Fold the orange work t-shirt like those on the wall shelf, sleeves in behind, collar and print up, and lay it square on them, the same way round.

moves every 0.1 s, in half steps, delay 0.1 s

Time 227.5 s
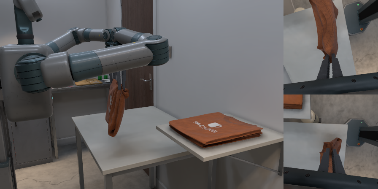C513 R474567561500600500406500467010e512514487 L456567611501600500405501467008e391499666

R503496492500486500500 L477498483498484501500
R502498496500490500500 L484498488500490500500
hold
R500498497
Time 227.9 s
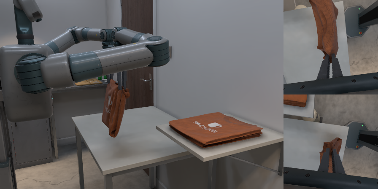C513 R475567560500600500409500460010e512515486 L453567609500600500409500459008e390497666

hold
R499498496
hold
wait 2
R499496496 L497494497
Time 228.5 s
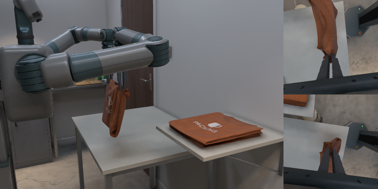C513 R475567560500600500409500459010e512515486 L453567609500600500409500459008e390497666

R499486496e500486500 L497486497e503488500
R499472496e500472500 L497472497e503474500
R497454497e500456500 L499456496e503456500
R497442497e500448500 L499442496e503448500
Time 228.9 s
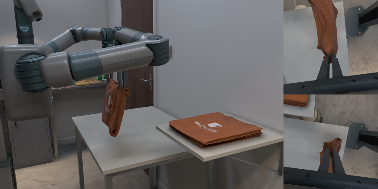C513 R475565560500600500409500459010e512513486 L453566609500600500409500459008e389496666

R497428497e498438501 L499428496e502440499
R497430497e498440501 L499428498e502440499
R499434496e500442500 L499434498e502442499
R499444496e500448500 L499444498e503448500
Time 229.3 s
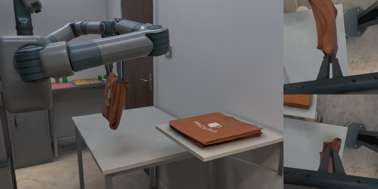C513 R475555560500600500409500459010e512504486 L453556609500600500409500459008e389487665

R500446497e500450500 L499444496e504448499
R500448497e500452500 L499446496e504450499
R500448497e501454502 L499446496e504452499
R497450497e501454502 L499450496e504454502
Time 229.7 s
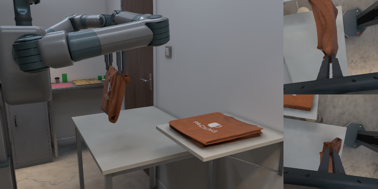C513 R475547560500600500409500459010e512495486 L453547609500600500409500459008e389478665

R497446497e501450502 L497446497e503450500
R497446497e501450502 L497446497e503448500
R499444496e500448500 L497444497e503446500
R499444496e500448500 L499444496e504448499
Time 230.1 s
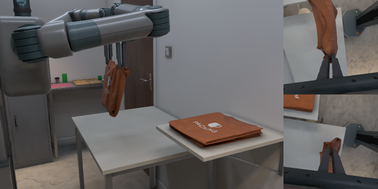C513 R475539560500600500409500459010e512487486 L453539609500600500409500459008e389470665

R499446496e500452500 L499446496e504450499
R499450496e500454500 L499450496e504454499
R499458496e501462502 L499458498e504458502
R497472497e503472500 L499470498e505468503
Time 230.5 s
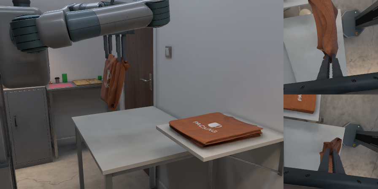C513 R475530560500600500409500459010e512479486 L452531609500600500409500459008e389461665

hold
L499494496
hold
hold
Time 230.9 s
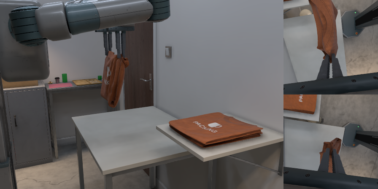C513 R475527560500600500409500459010e512475486 L452527609500600500409500459008e389457666

hold
hold
R499496496
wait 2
B500497500
B500491500
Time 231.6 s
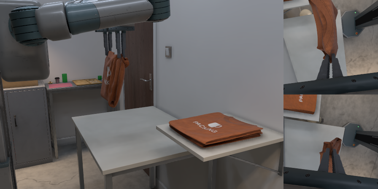C513 R475527560500600500409500459010e512475486 L453527609500600500409500459008e390457666

B500481500
B500471500
B500461500
B500452500
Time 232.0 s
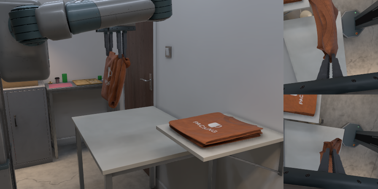C513 R477527555500600499409500459010e515475479 L455528604500600500409500459008e393457659

B500445500
B500439500
B500434500
B500430501
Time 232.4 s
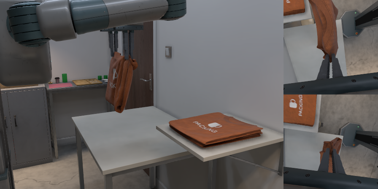C513 R487527534500600500409500459010e524475459 L464527583500600500409500459008e402457640

B500428501
B500427500
B500426499
B500427500
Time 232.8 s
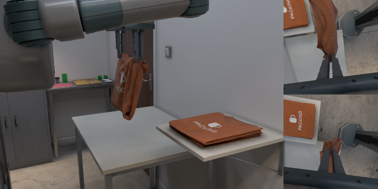C513 R498527508500600500409500459010e536475433 L476527557500600500409500459008e413457613

B500431500
B500436500
B500441500
B500447501
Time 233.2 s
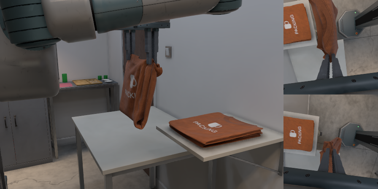C513 R511527481500600500409500459010e547475407 L488527530500600500409500459008e425457587

B500455500
B500464500
B500473500
B500483500
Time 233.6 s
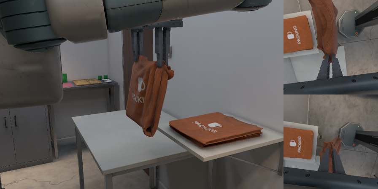C513 R518527464500600500409500459010e555475390 L496527512500600500409500459008e433457570

hold
B505499500
B515501500
B526500501
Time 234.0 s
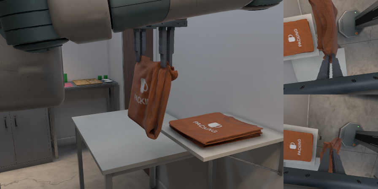C513 R520527460500600500409500459010e558475386 L498527508500600500409500459008e435457566

B535500500
B542500500
B547500500
B549499501
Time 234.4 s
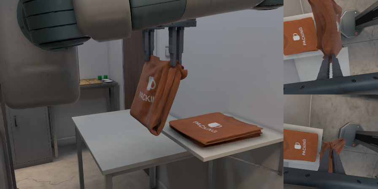C513 R532527467500600500409500459010e569475392 L510527515500600500409500459008e447457571

B548499501
B545500501
B539501500
B532500500
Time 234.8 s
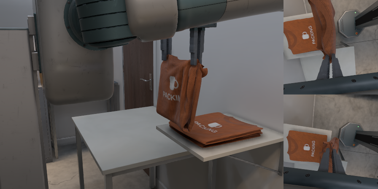C513 R550527475500600500409500459010e587475400 L528527523500600500409500459008e464457580

B522500500
B511500500
hold
hold
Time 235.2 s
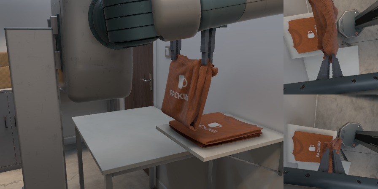C513 R560527479499600500409499459010e596475404 L537528528500600500409500459008e473457584

hold
hold
hold
hold
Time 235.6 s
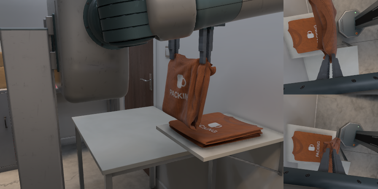C513 R557527478500600500409500459010e596475404 L535527527501600500409501459008e473457584

hold
hold
hold
hold
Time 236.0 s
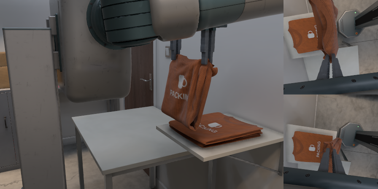C513 R559527479500600500409500459010e596475404 L537527527500600500409500459008e473457584

hold
hold
hold
hold
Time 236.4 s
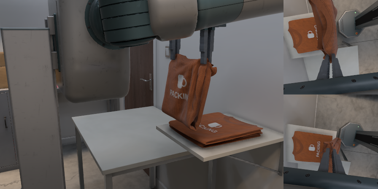C513 R559527479500600500409500459010e596475404 L536527527500600500409500459008e473457584

hold
hold
hold
hold
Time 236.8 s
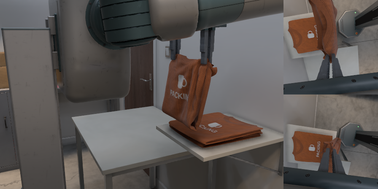C513 R559527479500600500409500459010e596475404 L536527527500600500409500459008e473457584

hold
hold
hold
hold
